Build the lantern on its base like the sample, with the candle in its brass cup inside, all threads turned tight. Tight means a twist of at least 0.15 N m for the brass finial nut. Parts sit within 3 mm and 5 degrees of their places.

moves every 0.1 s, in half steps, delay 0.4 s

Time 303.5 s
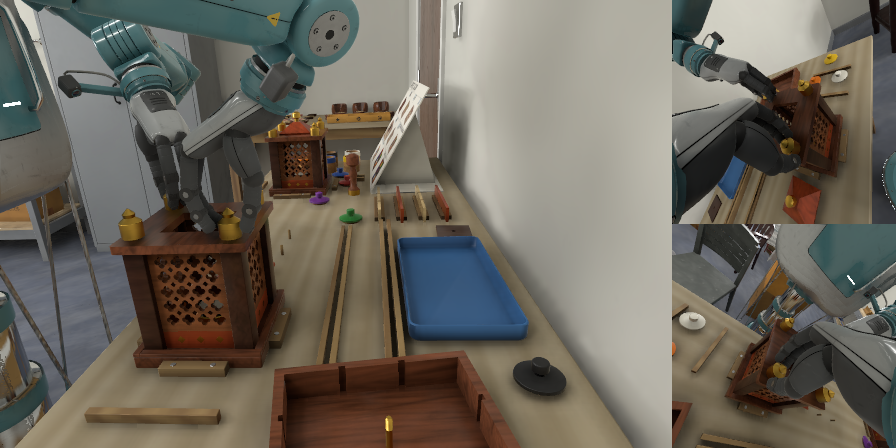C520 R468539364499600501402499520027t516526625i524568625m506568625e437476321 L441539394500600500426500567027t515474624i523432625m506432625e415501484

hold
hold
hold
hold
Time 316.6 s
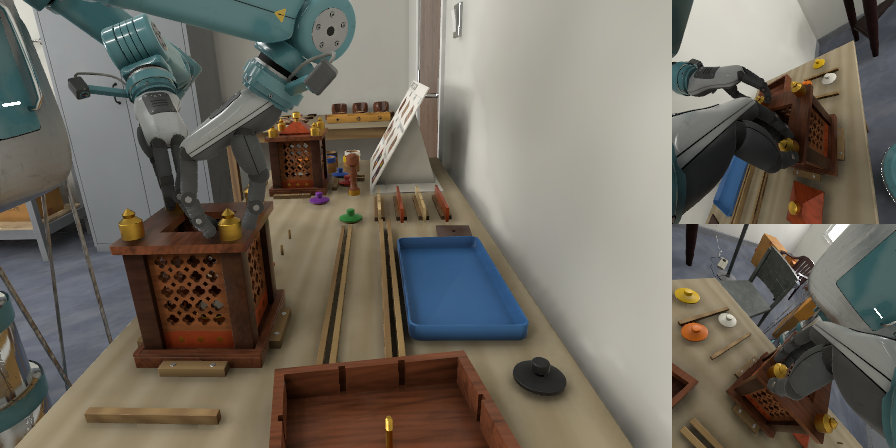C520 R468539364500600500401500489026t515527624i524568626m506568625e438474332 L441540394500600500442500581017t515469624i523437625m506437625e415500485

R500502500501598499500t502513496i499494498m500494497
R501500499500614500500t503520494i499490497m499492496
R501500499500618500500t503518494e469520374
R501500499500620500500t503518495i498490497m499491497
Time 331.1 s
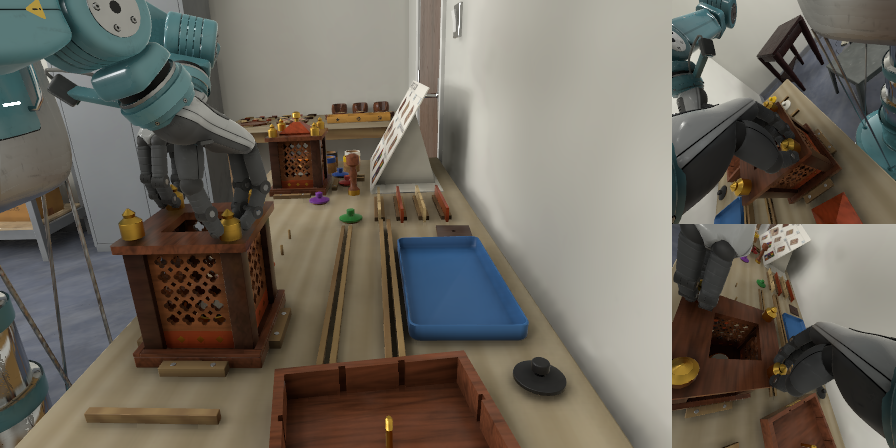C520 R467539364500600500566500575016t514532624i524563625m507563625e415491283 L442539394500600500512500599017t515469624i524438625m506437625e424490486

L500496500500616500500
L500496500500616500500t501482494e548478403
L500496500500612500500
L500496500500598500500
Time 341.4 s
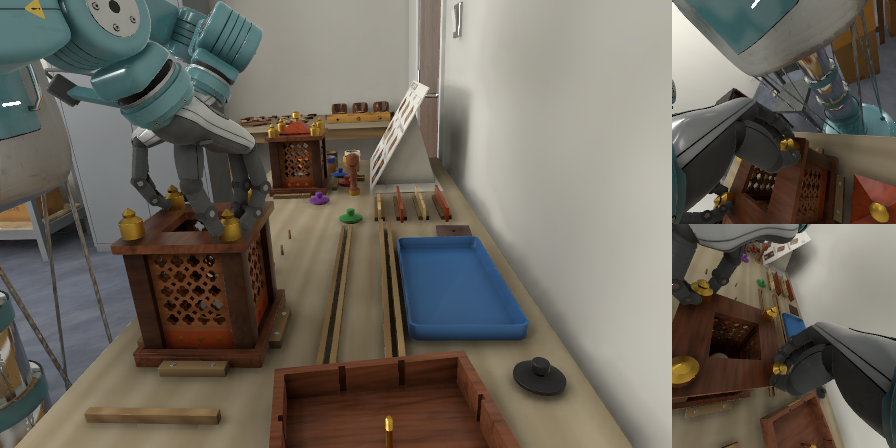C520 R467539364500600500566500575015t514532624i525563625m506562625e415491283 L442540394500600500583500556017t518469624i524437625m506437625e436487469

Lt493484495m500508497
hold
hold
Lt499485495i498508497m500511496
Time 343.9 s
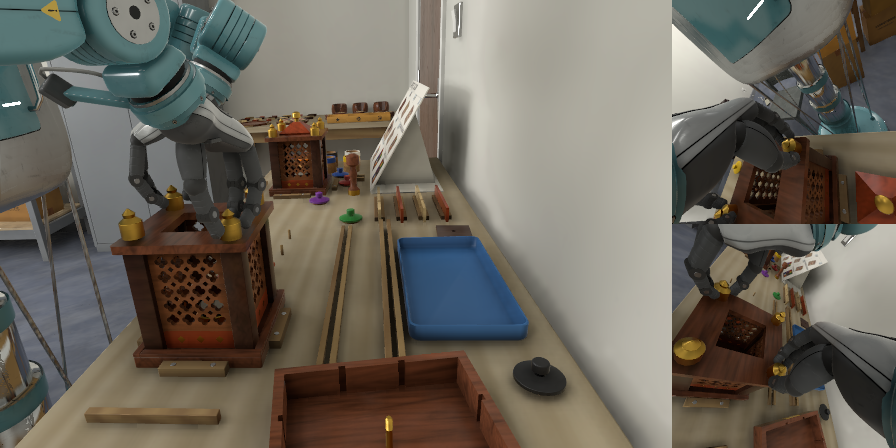C520 R467539364500600501550499587019t515530625i524564626m507564626e417489282 L442539394500600501584500555019t515470625i525436626m506436626e437487468

Rm500486494 Lm500513495
Rt502523491i497487496m500488496 L500500500500508500500
Rt502519493i497489497m500491497 L499502501500516500500i497515495
Rt502522492i497488496m500489496 L499502501500522500500
Rt502520493i498489496m500491496 L499502501500524500500
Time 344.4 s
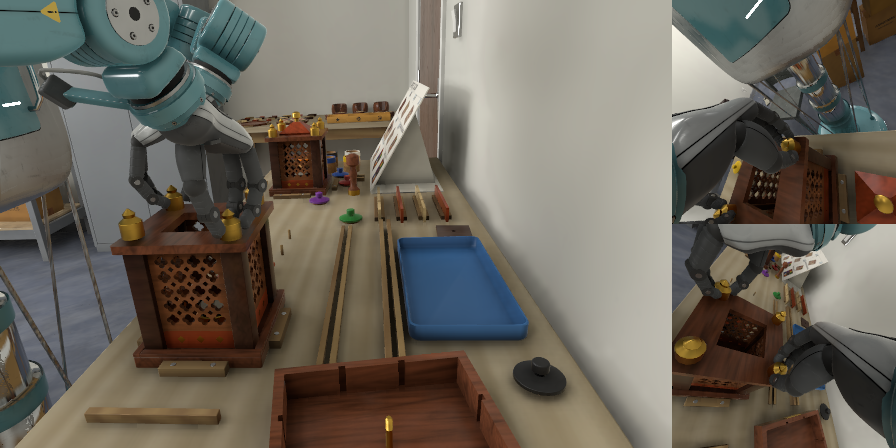C520 R467539364500600501550500587016t515533624i525563625m506563624e417489282 L442539394500600501584500555016t515468624i524437625m505437624e436487468

L499502501500524500500
L499502501500524500500
L499502501501524501500
L499502501501526501500
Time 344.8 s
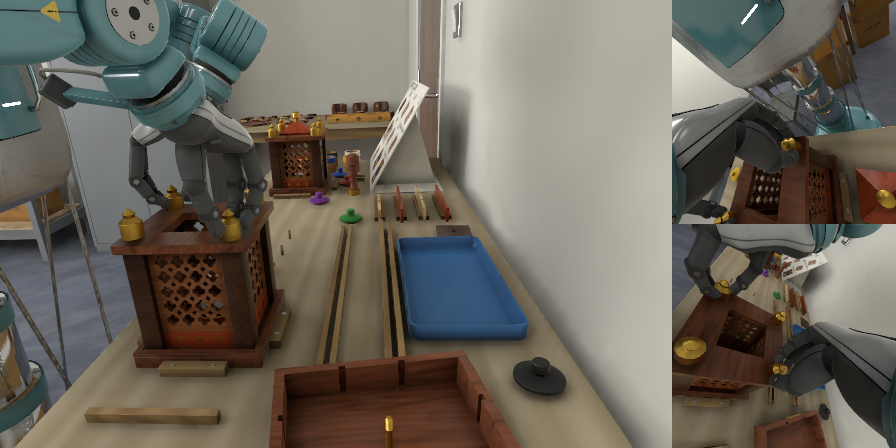C520 R467539364500600501550499587016t515532624i524563625m506563625e417489282 L442539394500600500588500547016t516468624i524437625m505438625e437487466

L499502504500522500500t498472488m501510495
L499502504500514500500
L499502504500510500500t496473488i497516494
L499502504501510501500
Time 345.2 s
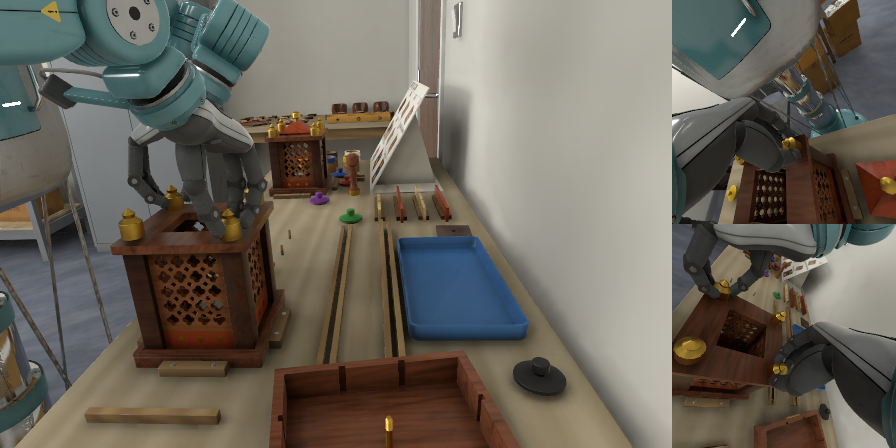C520 R467539364500600501550499587016t515532624i524563625m506563625e417489282 L442539393500600500595500532015t519468624i524436625m505439624e439486461

L499502504503510500500
L499502504501508499500t495473488
L499502504500508500500
L499502504500510500500
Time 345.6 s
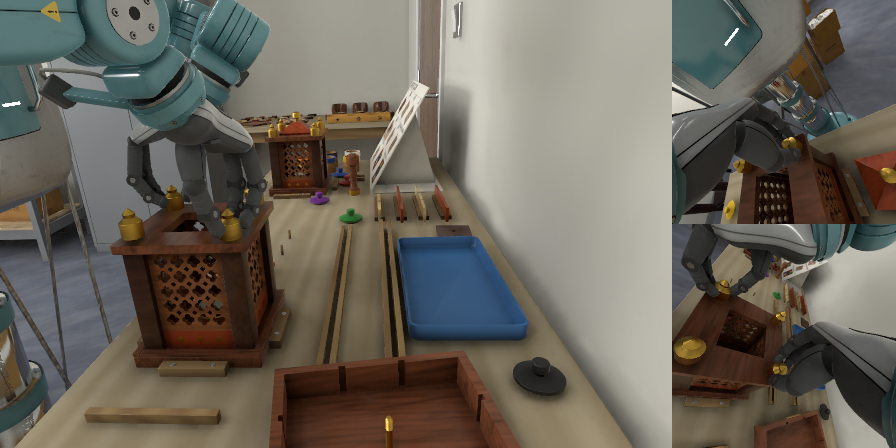C520 R467539364500600501550500587016t515532624i524563625m506563625e417489282 L442539393500600500598500521015t520468624i525436625m505439624e440486459

L500500500500498500500t494473488
hold
Rt500520493m500491497
Lt494473488
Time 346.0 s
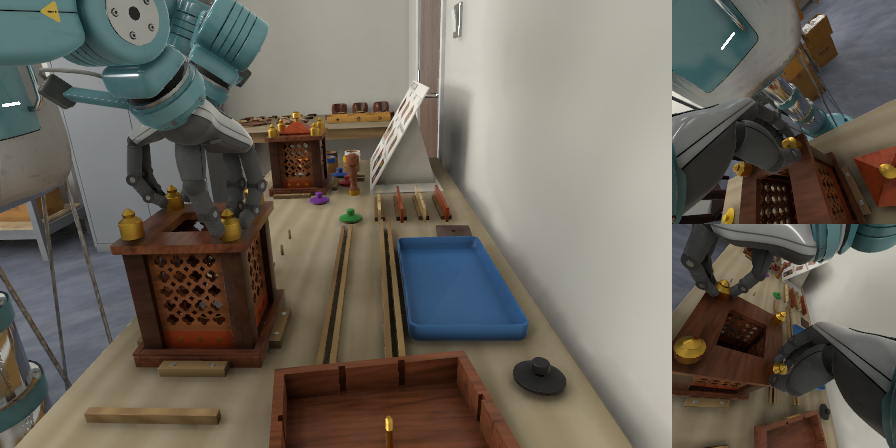C520 R467539364500600501550500587016t516532624i524563625m506563625e417489282 L442539393500600500599500516015t520468624i524436625m505439624e440486458

hold
Rt500511496i499494498m500495498 Lt496485495i498509498m500506498
R500498500t500501500i500499500m500499500 Lt500499500i500501500m500501500
Rt500499500i500501500m500501500 Lt500501500i500499500m500499500
R500498500t500499500i500502500m500502500 Lt500501500i500499500m500498500
R500498500t500499500i500502500m500502500 Lt499501500i500498500m500497500
Rt500498500i500503500m500503500 Lt499502500i500498500m500497500
R500488500t500491500i500507500m500507500 Lt498509500i500492500m500492500
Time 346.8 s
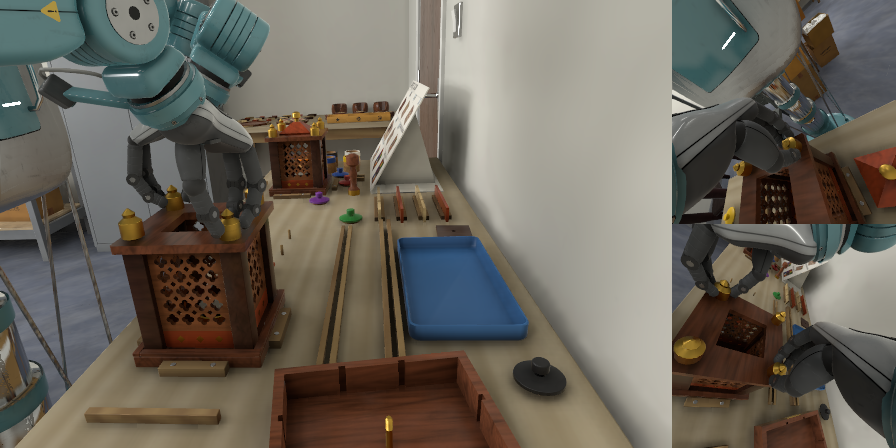C520 R467539364500600501550499587017t515531624i524564625m506563625e417489282 L442539393500600500599500517017t519468624i524435626m505439625e440486458

R500472500t500492500 Lt497509500i499494500
R497456500500496500500t500494500i499504500 Lt497506500i499497499m501494500
R493448501500486500500
R487452501500470500500
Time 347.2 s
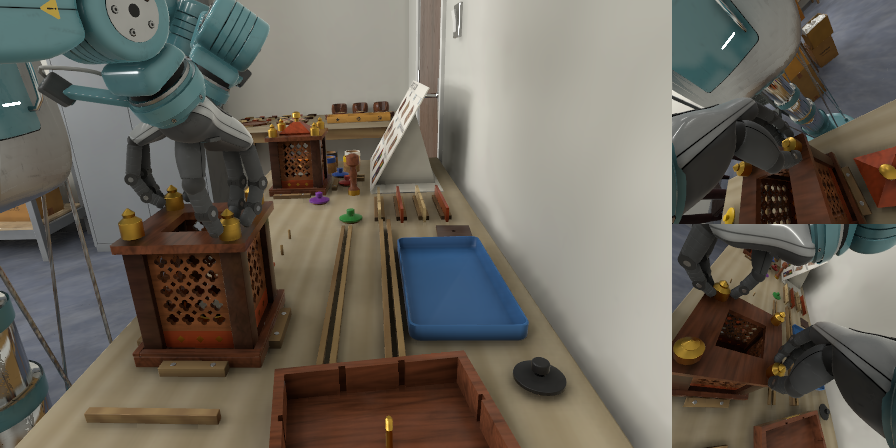C520 R467539364500600501550499587022t515529624i525566625m506566625e417489282 L442539393500600500599500517022t519471624i525433626m505436625e440486458

R479472501500450500500m501500500
R473490501499438501500
R470498504499432501500 L500498500
R470498504500430500500
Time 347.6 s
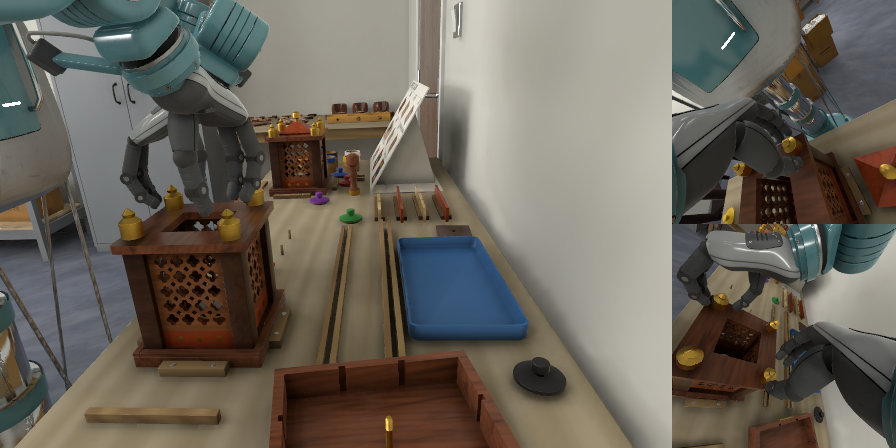C520 R467531364500600501546499589036t515521624i524572625m506572625e418485281 L442539393500600500599500517035t516479624i524428625m506428625e440486458

R469498502500428500500
R469500502500428500500 L500498500
R469502502500430500500
R472500502500430500500 L500488500
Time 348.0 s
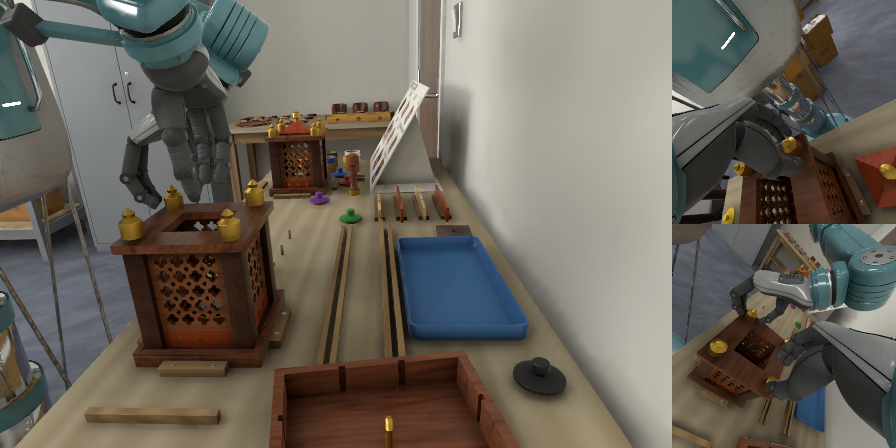C520 R461527364500600500507500600036t515521624i524572625m507572625e421482282 L442539393500600500599500517036t516479624i524428625m506428625e440486458

R472498502500430500500 L500470500
R472498502500430500500 L503454500500494500500
R469500502499430499500e524488541 L506446500500484500500
R469500502499430499500e524486541 L511454500500468500500
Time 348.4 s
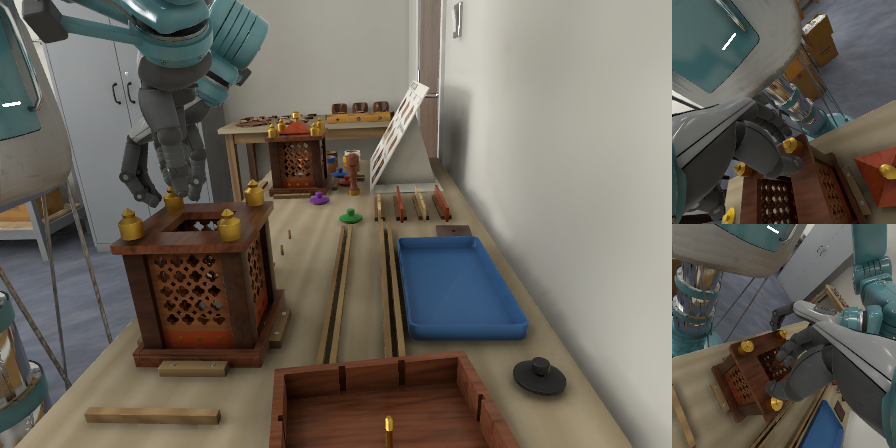C520 R455527365500600500457500591036t515521624i524572625m507572625e425482288 L442539393500600500599500517036t516479624i524428625m506428625e440486458

R469502502500430500500 L520474500500448500500
R470504504500430500500 L524490499500434500500
R472508502500434500500e518486541 L527498499500428500500
R475512503497442500500e518472533 L527500499500428500500
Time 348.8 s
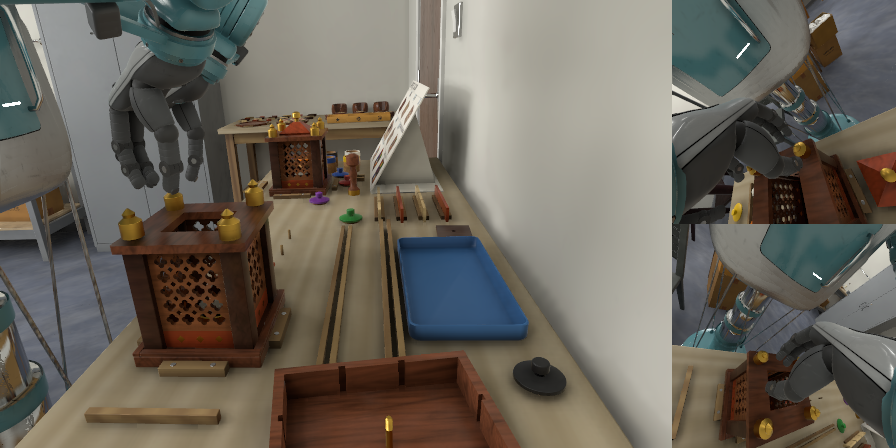C520 R449527365500600500419500558036t515521624i524572625m507572625e430481297 L443531393500600500598500522036t516479624i524428625m506428625e441483460

R482516501500458500500e517470523 L527500499500428500500
R489516500500472500500e511480514 L527500499500428500500
R494510500500486500500e506492509 L527502499500428500500
L528500498500428500500
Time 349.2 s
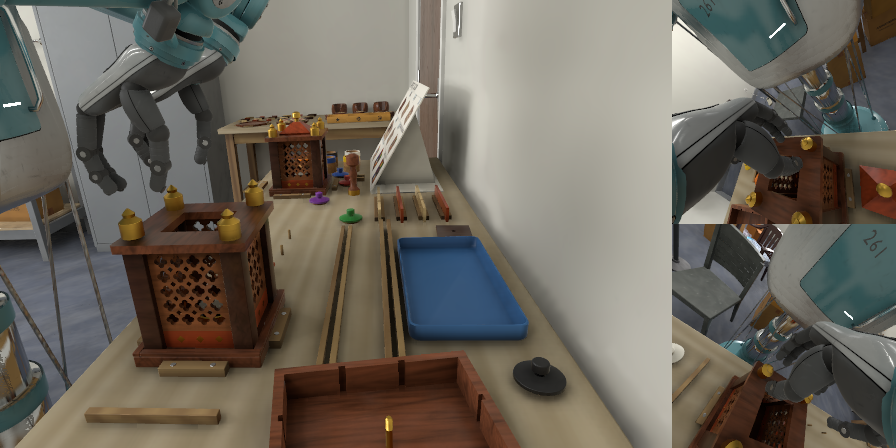C520 R443528366500600501401500512036t515521624i524572625m507572625e434479305 L447527393501600500580499560036t516479624i524428625m506428625e439482468

L525500497500428500500
R500500500500500500500 L525500497499428499500
L527500499499428499500
L527500499500428500500
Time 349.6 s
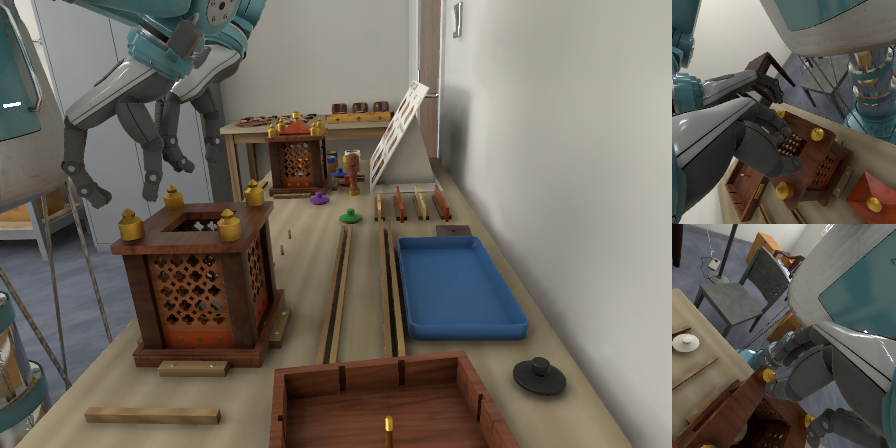C520 R440530366500600500401500489036t515521624i524572625m507572625e437474309 L453527393500600501539499592036t516479624i524428625m506428625e434483477

L527500499500428500500
L525500497500426500500
L525500497500426500500
L528502498500428500500
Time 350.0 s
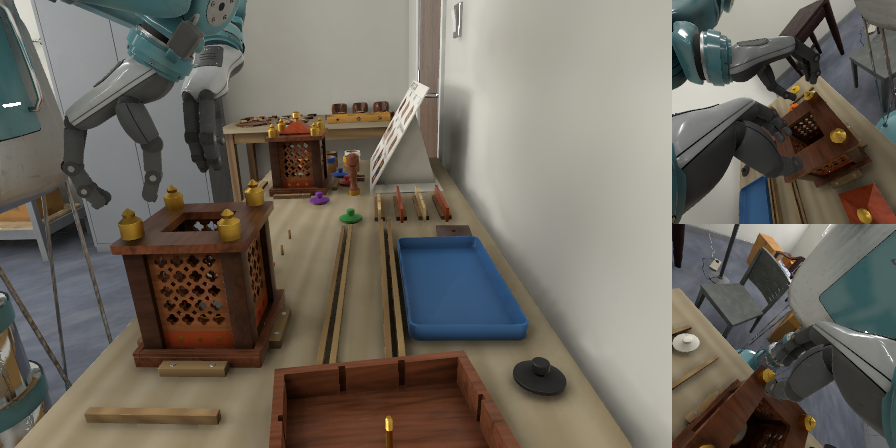C520 R440530366500600500401500489036t515521624i524572625m507572625e437474309 L459527392501600500488500599036t516479624i524428625m506428625e431484482

L528508498500430500500
L523512497500438497500e505522465
L516516499500452497500
L511516500501470499500
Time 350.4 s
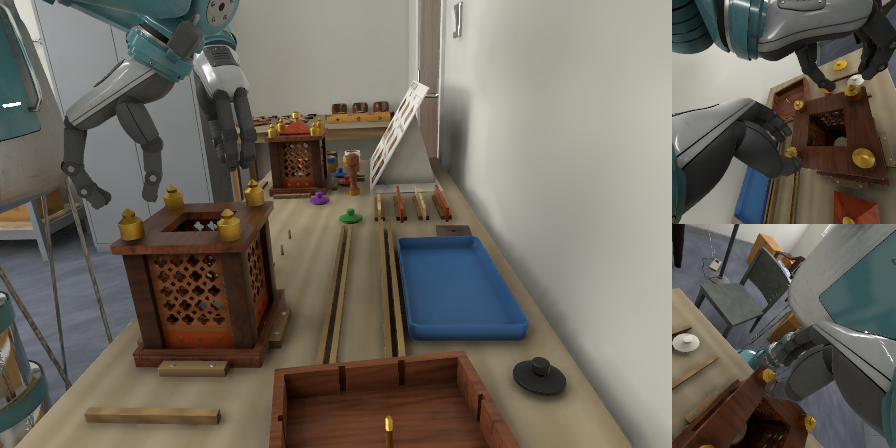C520 R440530366500600500401500489036t515521624i524572625m507572625e437474309 L464527392500600501440500580036t516479624i524428625m506428625e430488481

L506512500500484500500
L503506500500494500500
hold
hold
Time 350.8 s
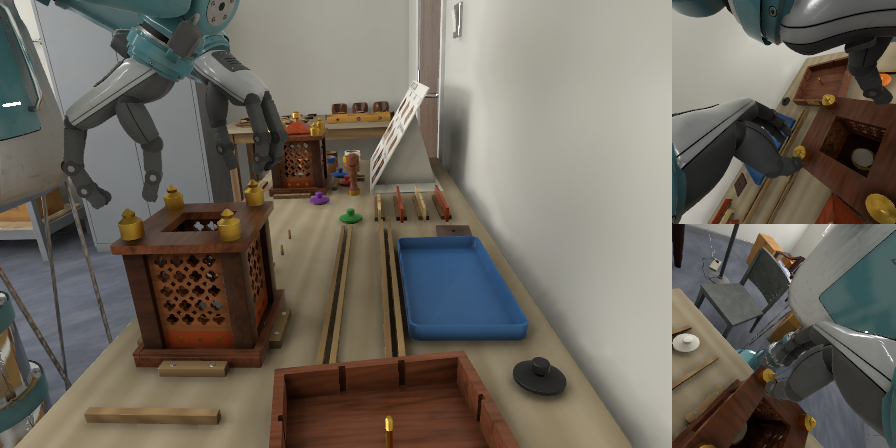C520 R440530366500600500401500489036t515521624i524572625m507572625e437474309 L469529392501600500412500547036t516479624i524428625m506428625e430493474

hold
R500508500t500505500i500496500m500496500 L500506500t500496500i500503500m500504500
R500516500 L499516501
R500526500t500503500i500499500m500499500 L499526501
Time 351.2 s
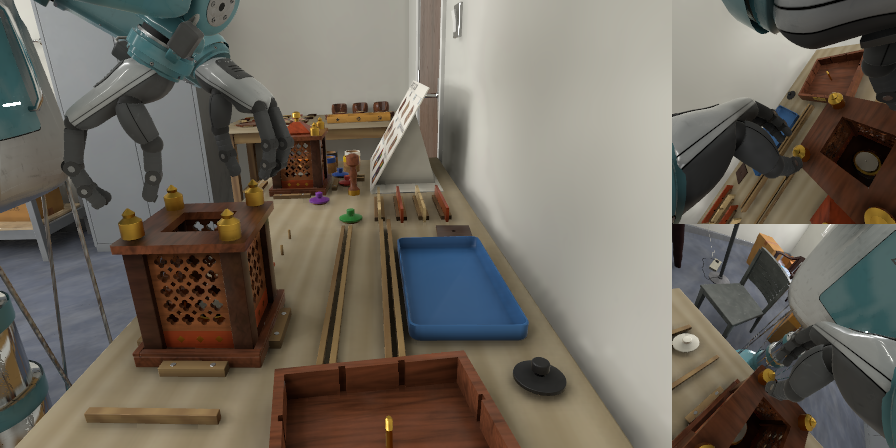C520 R440530366500600500401500489036t515521624i524572625m507572625e437474309 L470531392500600500409500541036t516479624i524428625m506428625e430494472

R501530501t501511497i500496499m499495498 L500530503t500498500i500500501m500501500
R501528501t500502500i500499500m500499500 L500528503t500492498i500503500m500503499
R500520500t500507498i500496499m500496499 L500520500t499500500i500499500m500500501
R500514500t499495501i500501501m500501501 L500514500t500495499i500503499m500503499
L500508500t501491498i499504499m500505499
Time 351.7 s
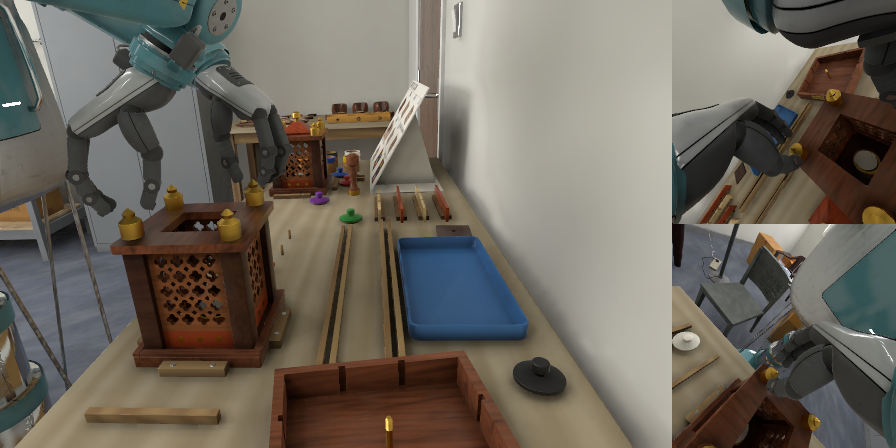C520 R440533366500600500401500489029t515525624i524569625m507569625e436476309 L469533392500600500409500541029t516475624i524431625m506432625e429495473

R500504500
Rt500498501 Lt499504501i500499501m500497501
Lt499506501
Lt499506501i501498501m500495501
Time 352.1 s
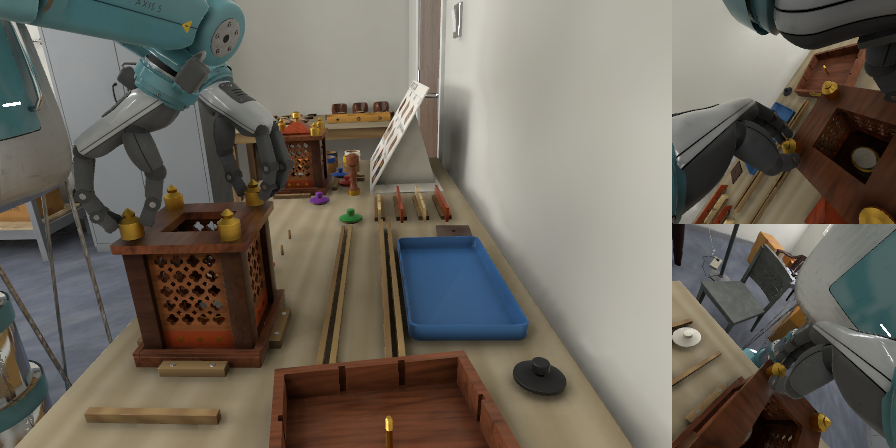C520 R440538366500600500401500489021t515530623i524566625m507566624e435478310 L469538392500600500409500541025t515472624i524432625m506433625e427497473

Lm500498501
R500498500500502500500t500506500i500494500m500495500 L500500500500502500500t500496500i500505500m500504500
R500498500500506500500 L500498500500506500500
R500498500500514500500t500506500i500494500m500495500 L500498500500514500500t500495500i500506500m500506500
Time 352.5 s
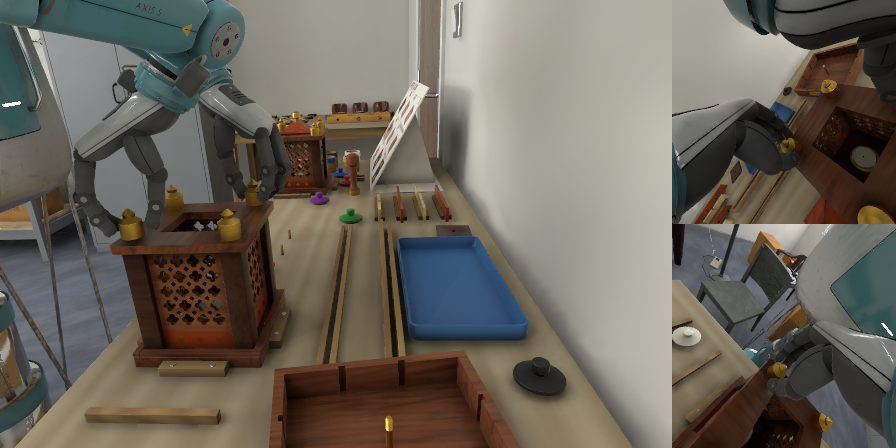C520 R440538366500600500401500489027t515526624i524568626m506568625e435478310 L469538392500600500409500541025t515473624i523433625m506433625e427497473

R501500499500526500500t500501499i500498499m500499499 L500500500500526500500t500496500i500501500m500505500
R501502499500552500500t501508497i499495498m500496498 L500502500500552500500t500498499i500502499m500501499
R500502500500582500500t502515495i499492497m500492496e477510433 L499504501500582503500t501491498i499505498m500503498
R500500500500600500500t502519494i498490497m500490496 L499502501500600503500t501487496i499508497m500504497e527434530
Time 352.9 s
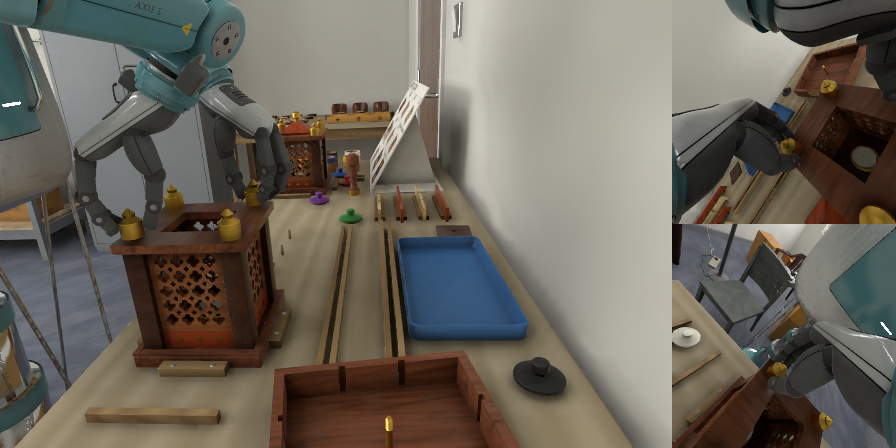C520 R440538366500600500400500491021t515529625i524565626m506565626e435478310 L469538392500600500410500543023t515472624i524435626m506435625e427497473

R500500500501600501500 L499500501499600501500t501486496i499509498m500506498e535430513
R500500500501596501500 L501500501499596501500t501485495i499510497m500507497e541432493
R501500501500594500500 L501498501499594501500t502483495i498510497
R501500501500594500500 L501498501500594500500m499508497
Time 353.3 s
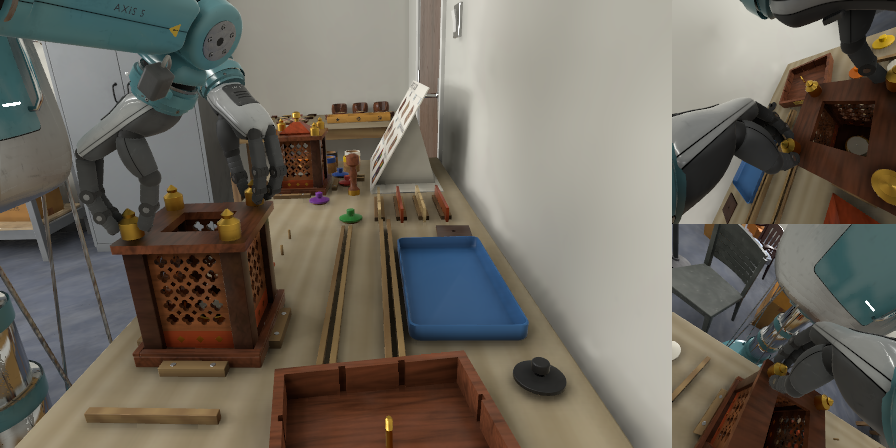C520 R440538366500600500404501527018t515531624i524563625m506565625e432480302 L469539392500600501431499572019t515471624i524436625m506437625e429491478

R501500501501596499500 L500498500499598501500t501484495i498511497
R500500500501602499500e441524448 L500498500499604501500e535496418
R499500501501610501500e424566468 L501498499499612501500
R500502500501614501500e421586493 L501498499500616500500
